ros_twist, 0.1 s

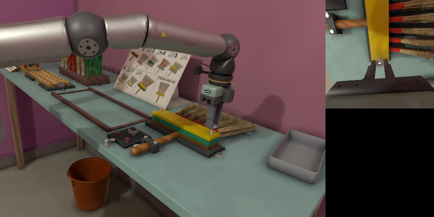R 760 129 95, 0 0 -100, 77 64 0, 22. Camera 513 -521 373, 13 93 -34, 99 -11 8

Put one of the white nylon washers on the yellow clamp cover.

twist: {linear: {x: 0.000, y: 0.000, z: 0.000}, angular: {x: 0.00, y: 0.00, z: 0.00}}
gripper: {position: 0.000}
